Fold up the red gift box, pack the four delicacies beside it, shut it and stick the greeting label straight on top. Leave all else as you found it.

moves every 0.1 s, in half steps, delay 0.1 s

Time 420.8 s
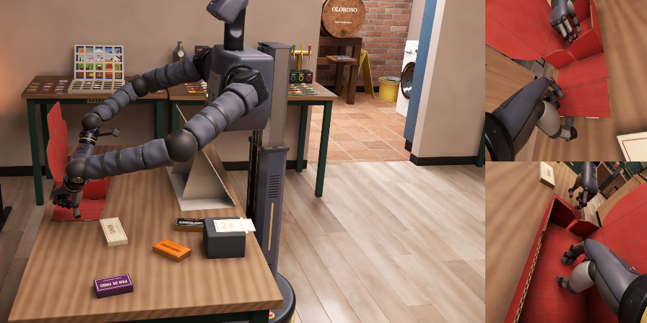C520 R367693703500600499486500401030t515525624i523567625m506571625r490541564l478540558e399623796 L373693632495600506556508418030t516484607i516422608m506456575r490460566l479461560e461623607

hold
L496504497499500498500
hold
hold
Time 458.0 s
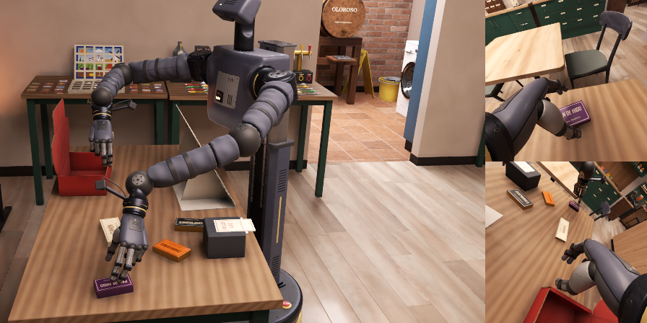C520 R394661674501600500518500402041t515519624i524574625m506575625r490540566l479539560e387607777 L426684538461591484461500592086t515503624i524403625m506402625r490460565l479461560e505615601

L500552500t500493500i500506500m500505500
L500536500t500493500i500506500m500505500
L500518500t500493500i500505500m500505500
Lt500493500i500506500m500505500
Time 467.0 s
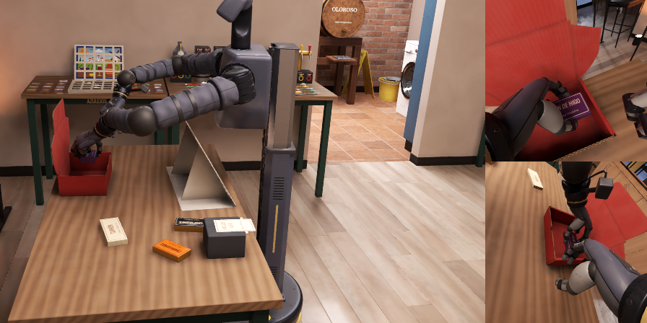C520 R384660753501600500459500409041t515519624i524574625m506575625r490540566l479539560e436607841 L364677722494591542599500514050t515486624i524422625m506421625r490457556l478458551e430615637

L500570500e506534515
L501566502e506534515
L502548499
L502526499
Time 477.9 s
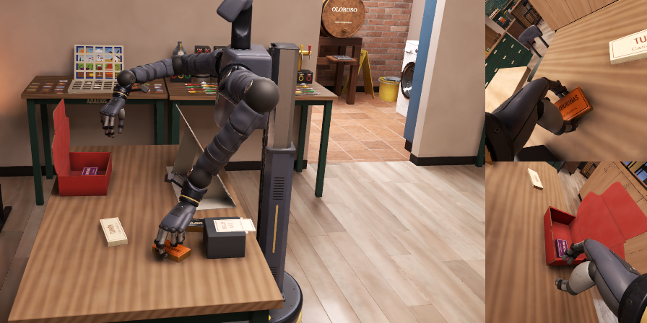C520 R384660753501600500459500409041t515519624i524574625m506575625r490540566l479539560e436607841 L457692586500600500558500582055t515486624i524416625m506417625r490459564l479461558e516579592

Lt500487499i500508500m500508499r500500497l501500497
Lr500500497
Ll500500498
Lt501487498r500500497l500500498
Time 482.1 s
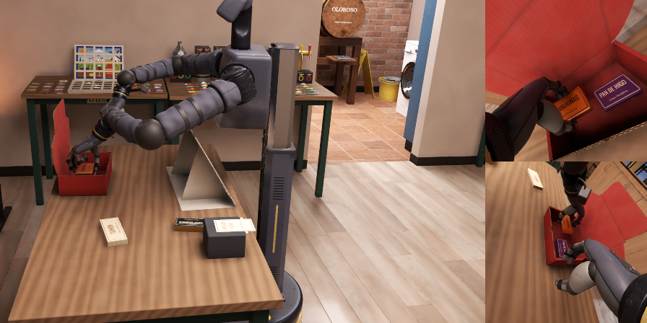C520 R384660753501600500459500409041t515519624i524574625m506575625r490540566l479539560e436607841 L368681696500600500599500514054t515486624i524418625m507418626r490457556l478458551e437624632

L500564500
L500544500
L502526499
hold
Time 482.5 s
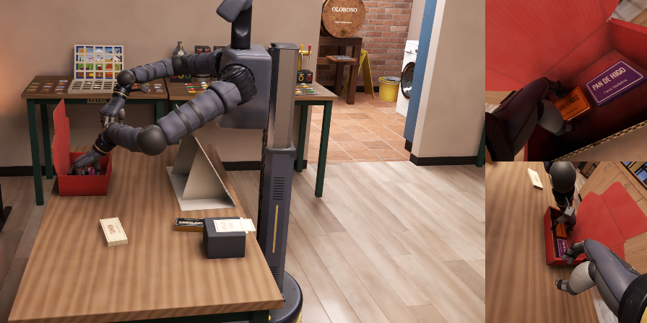C520 R384661753501600500459500409041t515519624i524574625m506575625r490540566l479539560e436607841 L368692696500600500599500514054t515486624i524418625m507418625r490457556l478458551e438628633

L502502499
Lt502486499i499506500
hold
Lt502490499i499505500m500505499
L502502499499500498500t500497500i500502500m500502500
L500500500t500501500i500499500m500499500
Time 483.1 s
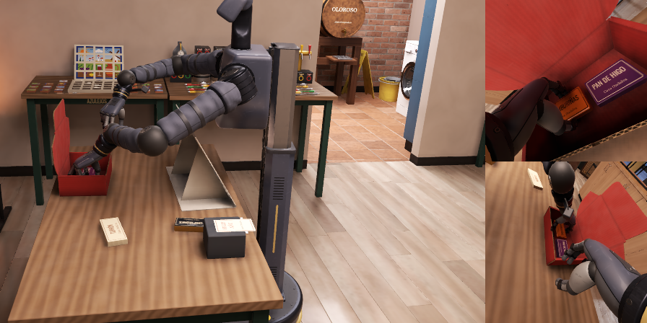C520 R384661753501600500459500409041t515519624i524574625m506575625r490540566l479539560e436607841 L368692696500600500599500514054t515487624i524417626m507418625r490457556l478458551e438628633

L500494500t500502500i500498500m500498500
L502484499t500503500i500497500m500497500
L500464500t500504500i500496500m500496500
L500446500t500512500i500489500m500489500r500502504l501502502
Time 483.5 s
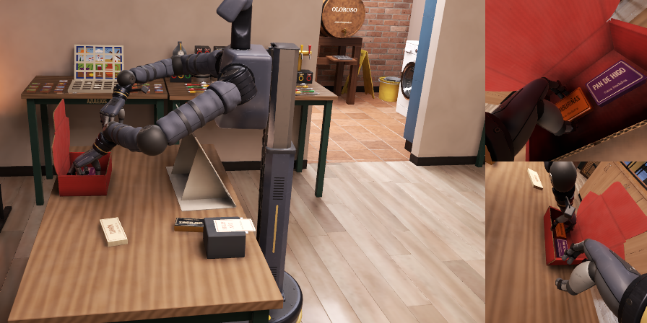C520 R384661753501600500459500409041t515519624i524574625m506575625r490540566l479539560e436607841 L368688696500600500599500514061t515490625i524414626m507414626r490457556l478458551e437626633

L503436501t500519500i500482500m500482500l500501502
L504432498t500518499i500485499m499484500r500502507l501502506e492466486
L511434494r500500504l500501503e495466482
L520440487r500500502e503472476
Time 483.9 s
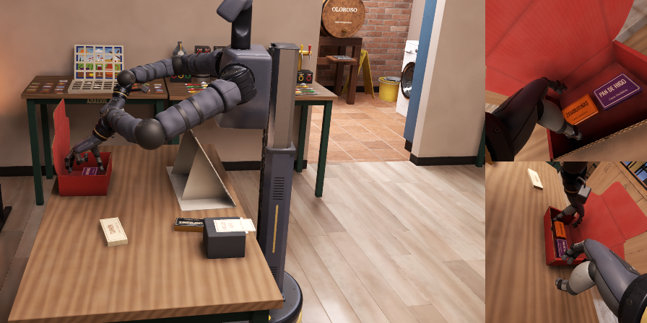C520 R384661753501600500459500409041t515519624i524574625m506575625r490540566l479539560e436607841 L369674696500600500599500514096t515509624i524396625m506396626r490459562l479460556e436620630

L535456463i500499500r500500502l501501503e522478456
L545474432498498501500l501501503e543482436
L552490406497494499500e562484421
L553500392499494498500r500500502l500500501e574482419
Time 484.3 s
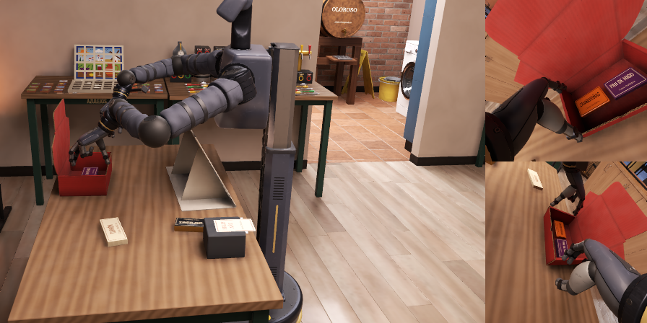C520 R384661753501600500459500409041t515519624i524574625m506575625r490540566l479539560e436607841 L378667682499600499599501516096t515511624i524395625m506396626r490459564l479461558e445616617

L553506387499492498500l500499501e584480420
L550512387498490496500e586478431
L546516387500490496500r500501501l500500501e589474438
L545518385501488497500e591472446
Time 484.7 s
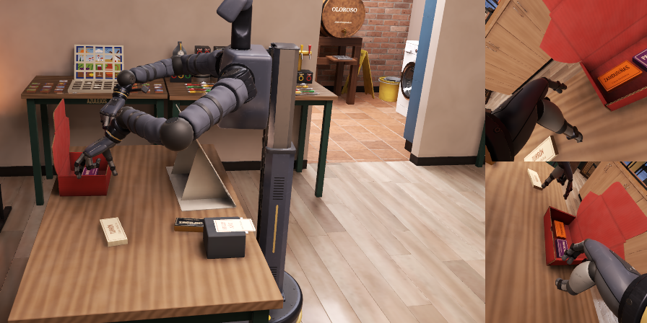C520 R384660753501600500459500409041t515519624i524574625m506575625r490540566l479539560e436607841 L389669657501600499597499523096t515511624i524395625m506396626r490459566l479461559e464611601

L545520385500488500500e593468452
L548522388500488500500
L551520388502488499500
L557516390503488501500
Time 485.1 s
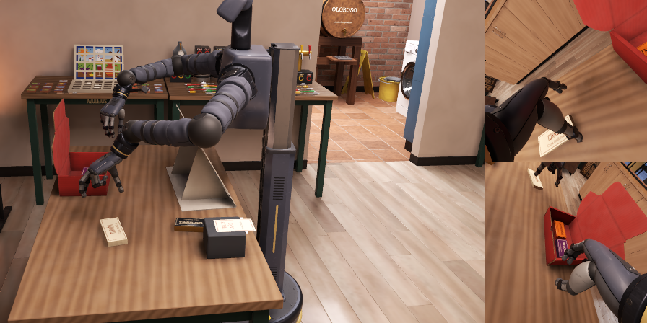C520 R384661753501600500459500409041t515519624i524574625m506575625r490540566l479539560e436607841 L400674632502600499595498532096t515511624i524395625m506396626r490460566l479461560e484603592

L562512392501490502500
L561510402499492503500
L538506439499494503500
hold
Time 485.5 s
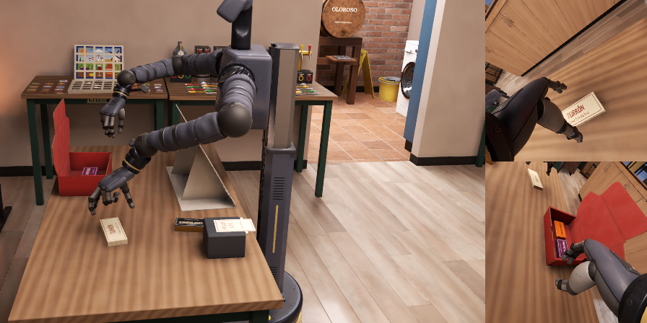C520 R384660753500600500459500409041t515519624i524574625m506575625r490540566l479539560e436607841 L411676612500600500593500538096t515511624i524395625m506396626r490460566l479461560e501595589

hold
hold
hold
hold
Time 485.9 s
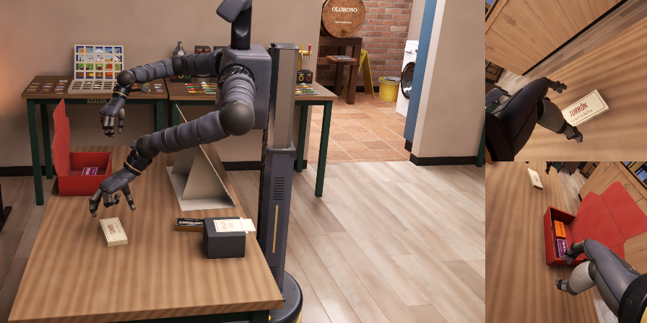C520 R384661753501600500459500409041t515519624i524574625m506575625r490540566l479539560e436607841 L411676612500600500593500538096t515511624i524395625m506396626r490460566l479461560e501595589

L500528500t500496501i500505501m500504500
L497556499
L498564501t500493501i500505501m500504500
L500558500i500504500m500504500
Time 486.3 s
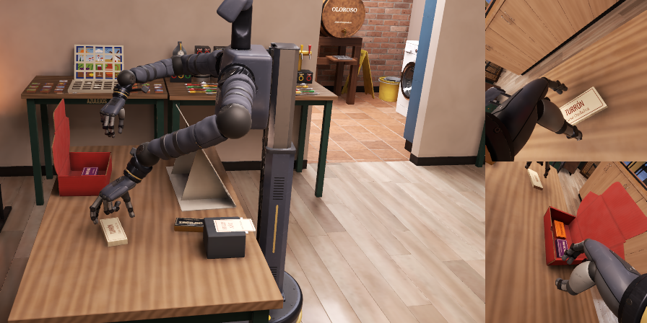C520 R384661753501600500459500409041t515519624i524574625m506575625r490540566l479539560e436607841 L411686612500600500592500538091t515506625i524400626m506399626r490460566l479461560e497598590

L502542499t500496500i500504500m500504500
L502526499t500497500m500504500
L500512500t500497500i500503500m500504500
Lt500497500i500503500m500504500
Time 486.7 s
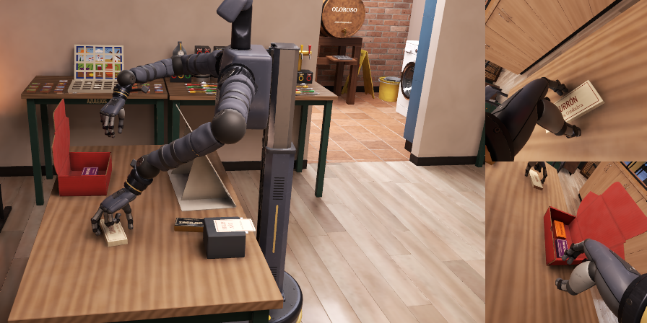C520 R384660753501600500459500409041t515519624i524574625m506575625r490540566l479539560e436607841 L411692612500600500593500538082t515501625i524405626m506404626r490460566l479461560e495601590

Lt500497500i500503500m500504500
Lt500497500i500503500m500504500
Lt500497500i500503500m501505500
Lt500497500i500503500m501505500
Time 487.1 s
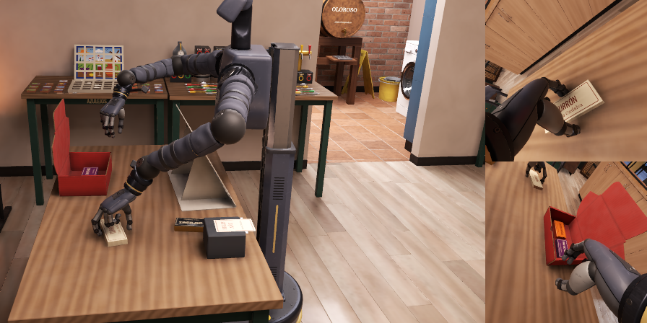C520 R384660753501600500459500409041t515519624i524574625m506575625r490540566l479539560e436607841 L411692612500600500593500538073t515497625i524409626m506409626r490460566l479461560e495601590

L500500500t500497500i500503500m500505500
Lt500497500i500503500m500505500
Lt500497500i500503500m500505500
Li500503500m500501500
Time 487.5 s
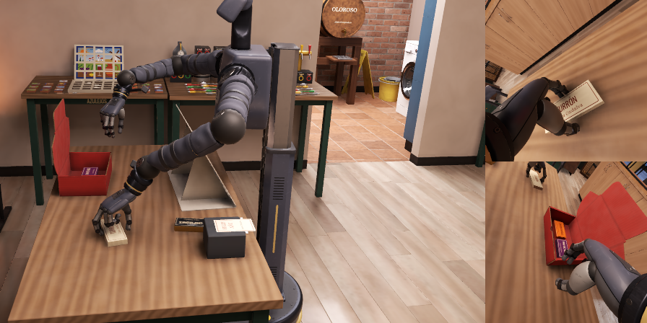C520 R384661753501600500459500409041t515519624i524574625m506575625r490540566l479539560e436607841 L411692612500600500593500538065t515494625i524413626m506415626r490460566l479461560e495601590

Lt500497500i500503500m500499500
Li500504500
Lt500497500i500504500
Lt500497500i500504500
Lt500497500i500499500
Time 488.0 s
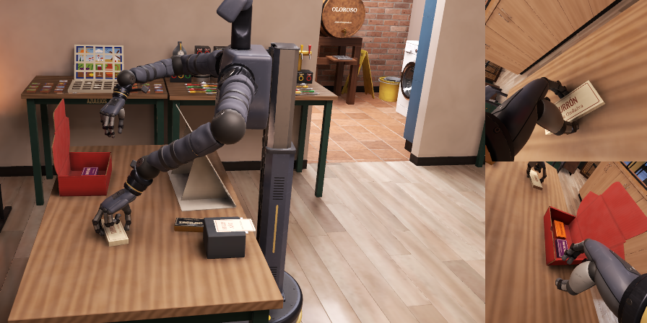C520 R384661753501600500459500409041t515519624i524574625m506575625r490540566l479539560e436607841 L411692612500600500593500538060t515490625i524417626m506414626r490460566l479461560e495601590

Lt500497500
Lt500497500
Lt500496500
hold
Lt500498500i500501500m500502500
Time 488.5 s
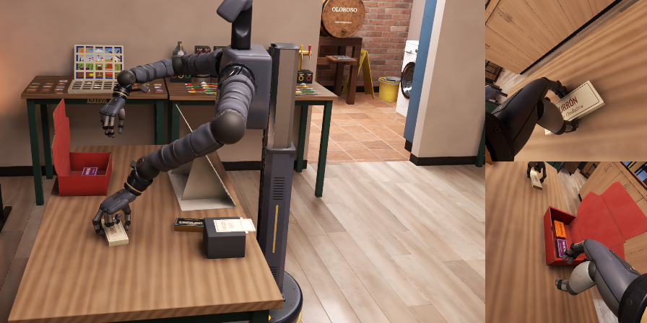C520 R384660753501600500459500409041t515519624i524574625m506575625r490540566l479539560e436607841 L411692612500600500593500538058t515487625i524415626m506414626r490460566l479461560e495601590

Lt500494499i500504500m500504499r500499498l500499498
Lt500489499i500506500m500507499r500500497l501500497
L499494503l501500497
R501500502 L494470510503502501500t500488498i499507499m500507499r500500497l501500497
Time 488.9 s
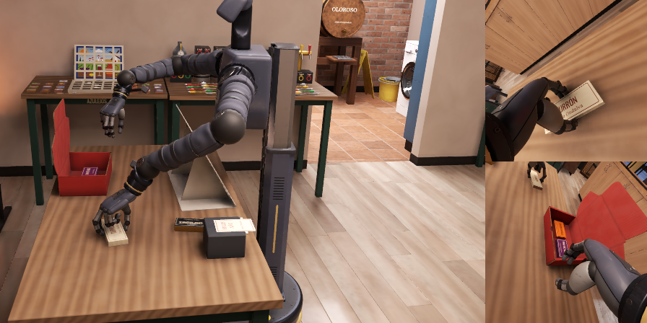C520 R384661753501600500459500409041t515519624i524574625m506575625r490540566l479539560e436607841 L411692612500600500593500538054t515485625i524417626m507416625r491460564l479461557e495601590

R500498504 L484448525t501488498i499508499m500507499r500500497
R501498511 L469446553506504503500t501487498m500507499l500500498
R501498515 L456454578509506504500r500500497l500500498
R502500517 L448460594509506504500l500500498e446518509
